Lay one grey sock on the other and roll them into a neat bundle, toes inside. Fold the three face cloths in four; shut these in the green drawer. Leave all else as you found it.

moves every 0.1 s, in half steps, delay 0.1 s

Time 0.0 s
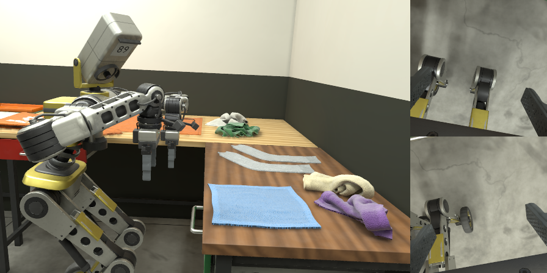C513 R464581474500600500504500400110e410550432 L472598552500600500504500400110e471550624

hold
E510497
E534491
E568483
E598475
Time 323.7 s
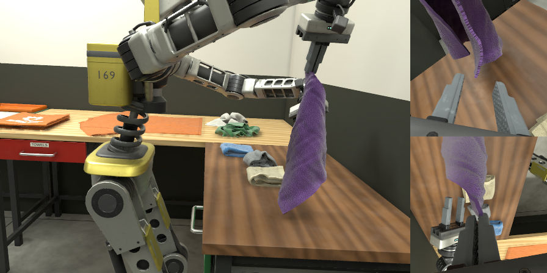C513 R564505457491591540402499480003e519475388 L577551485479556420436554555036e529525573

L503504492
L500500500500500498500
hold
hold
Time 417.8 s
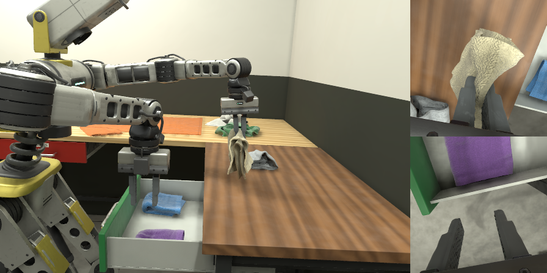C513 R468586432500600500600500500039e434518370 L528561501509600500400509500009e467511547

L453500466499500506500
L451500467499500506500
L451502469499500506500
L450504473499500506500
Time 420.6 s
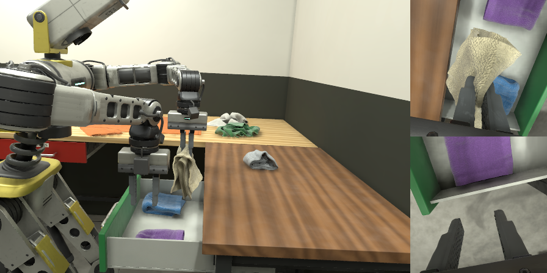C513 R468586432500600500600500500039e434518370 L489571486500600500400500500009e467514554

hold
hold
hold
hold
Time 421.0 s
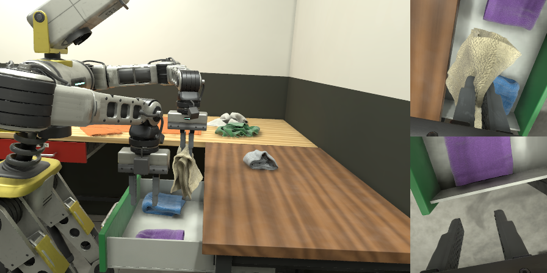C513 R468586432500600500600500500039e434518370 L489571486500600500400500500009e467514554

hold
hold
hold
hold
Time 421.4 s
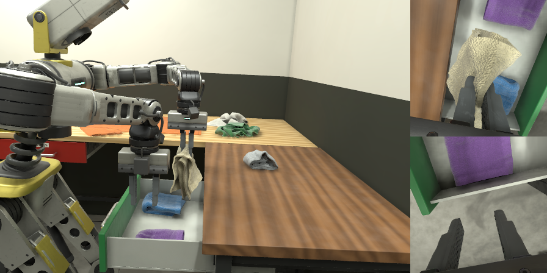C513 R468586432500600500600500500039e434518370 L489571486500600500400500500009e467514554

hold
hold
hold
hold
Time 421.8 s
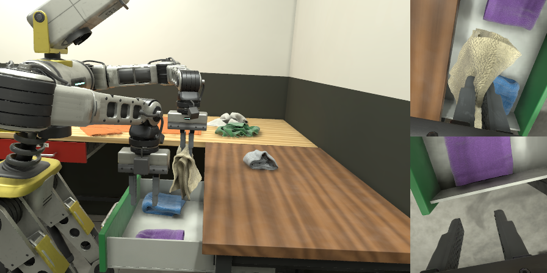C513 R468586432500600500600500500039e434518370 L489571486500600500400500500009e467514554

L500516500500500496500
L502534500501500490500
L502540500499500488500
L504540500499500486500
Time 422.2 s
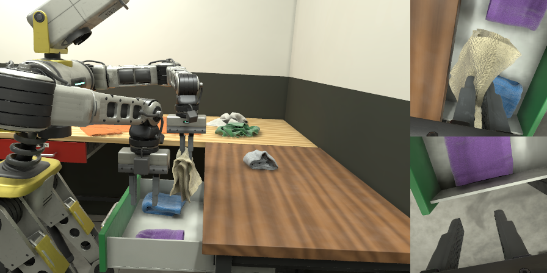C513 R468586432500600500600500500039e434518370 L489575486504600500400504500009e467515555

L506538499499500486500
L508538499499500486500
L512536499499500484500e500504500
L516536499500500482500
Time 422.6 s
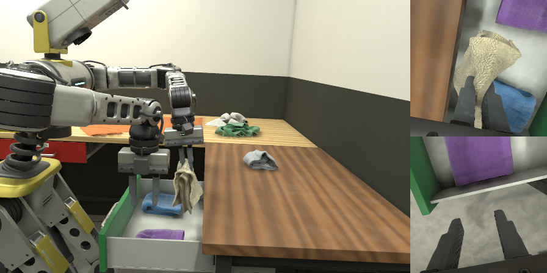C513 R468586432500600500600500500039e434518370 L490583486514599500401514500009e467518555

L518534500500500482500
L520534500499500484500
L520534500499500484500
L516536501502500482500
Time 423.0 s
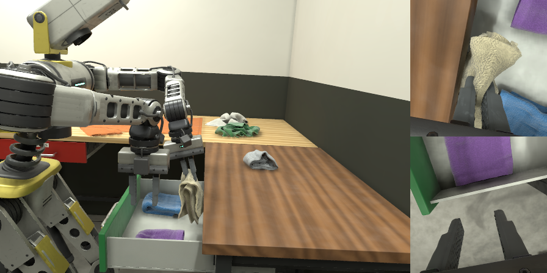C513 R468586432500600500600500500039e434518370 L494591485526596500404526500009e468521555

L512534501502500482500
L506530501500500482500
L496526500499500486500
L486520499499500488500
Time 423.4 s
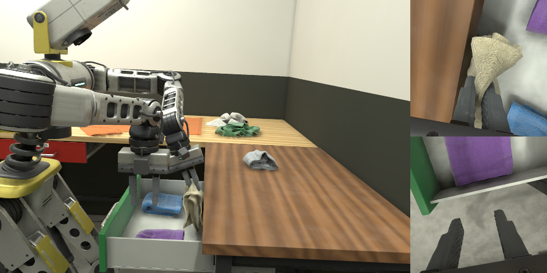C513 R468586432500600500600500500039e434518370 L497599486538592500408538500009e468524553

L476514500501500488500
L470510501501500490500
L466510499501500492500
L464510501501500492500
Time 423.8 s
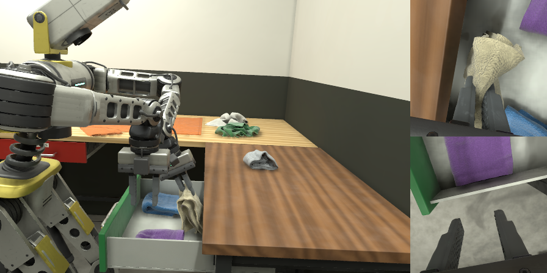C513 R468586432500600500600500500039e434518370 L492602486546589500411546500009e468527553

L464508501499500492500
L466508501499500492500
L480506500
L494502499
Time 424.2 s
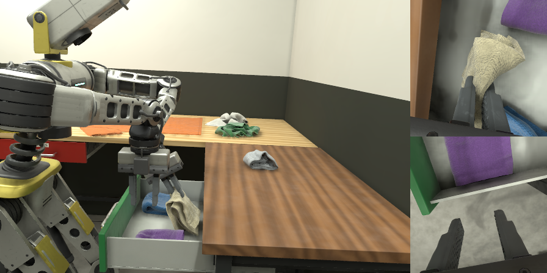C513 R468586432500600500600500500039e434518370 L484604486551586500414551500009e468529552

hold
hold
hold
hold
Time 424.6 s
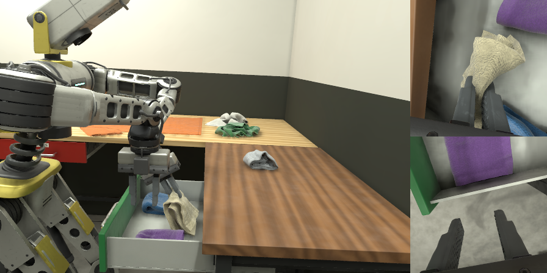C513 R468586432500600500600500500039e434518370 L483605486551586500414551500009e468530551

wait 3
L484504499500500496500e501498490
L468510499501500494500
L462512501501500494500
L464514501
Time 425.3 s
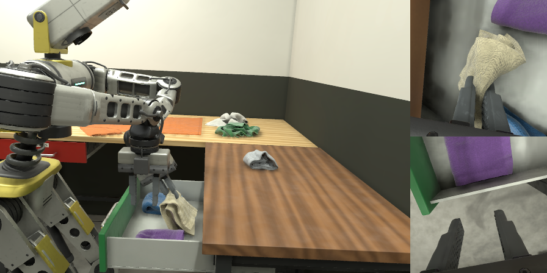C513 R468586432500600500600500500039e434518370 L480606485553585500415553500009e468530550

L464516499500500502500
L464518501500500504500
L464518501499500506500
L468518499501500508500
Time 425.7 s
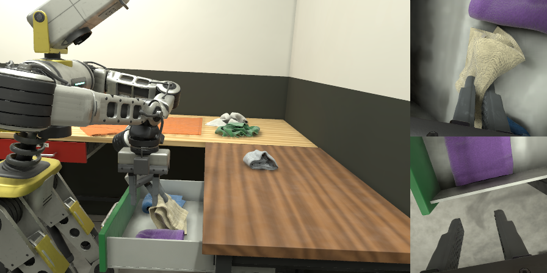C513 R468586432500600500600500500039e434518370 L472609486552586500414552500009e467534548

L470522499500500518500
L472524499500500526500
L476524500499500530500
L478526500499500532500e497508514
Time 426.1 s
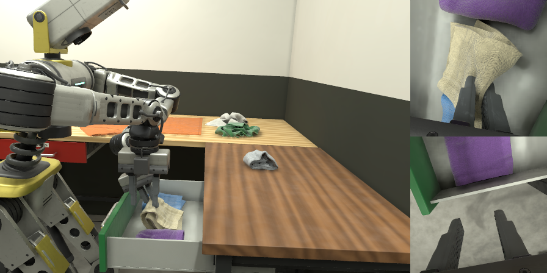C513 R468586432500600500600500500039e434518370 L465614485541591500409541500009e466537548

L478526500499500534500e497506512
L480526500501500534500
L482528500501500532500
L484526501499500530500
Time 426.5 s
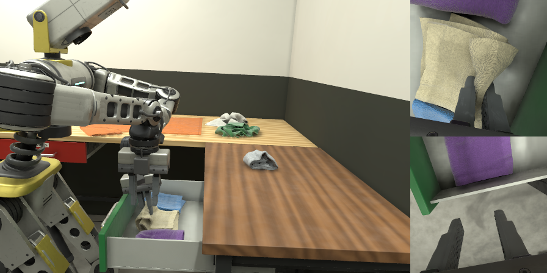C513 R468586432500600500600500500039e434518370 L461620486517598500402517500009e466539551

L490514499498500520500
hold
hold
hold
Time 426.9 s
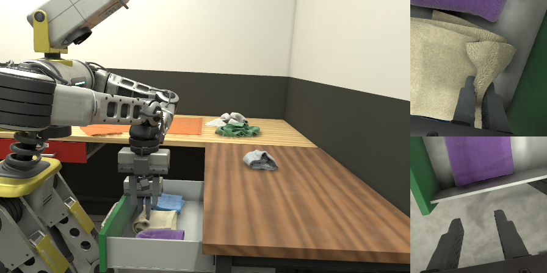C513 R468586432500600500600500500039e434518370 L458623485503600500400503500009e465542552

hold
L496502502500500500510
L490502501502500500518
L488498501502500502500
L490490499500500504500
L494474499499500506500
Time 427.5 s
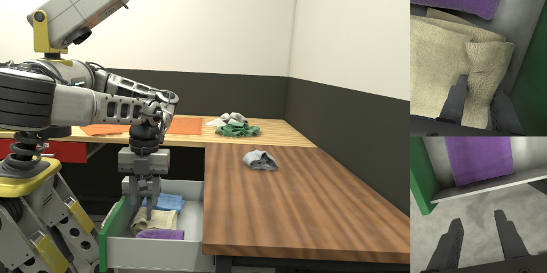C513 R468586432500600500600500500039e434518370 L457623486503600500400503500027e465542552

L496460502499500506503
L502448504
L505440507
L503440512
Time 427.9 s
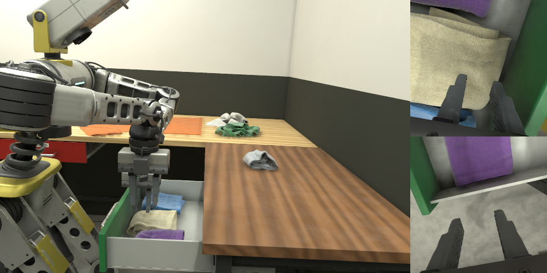C513 R468586432500600500600500500039e434518370 L456615486499600500400499500030e466538554

L498442518e504458522
L490448525
L481454530500500500504
L473460536
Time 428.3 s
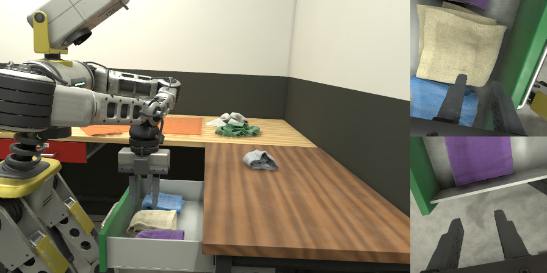C513 R468586432500600500600500500039e434518370 L455602490500600500400500500030e466529559

L471468536
L480482522
hold
hold
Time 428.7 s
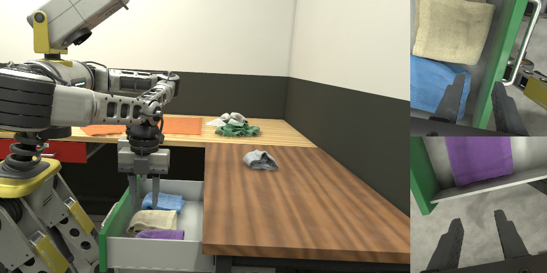C513 R468586432500600500600500500039e434518370 L450595497500600499400500501034e465526566

hold
hold
hold
L478502496
L457502492
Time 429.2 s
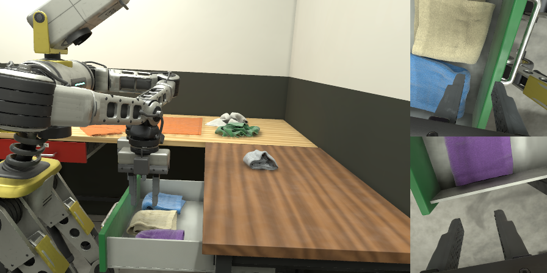C513 R468586432500600500600500500039e434518370 L450595496500600500400500500034e465525566

L451504492
L453508490500500500497
L457516488
L461522488
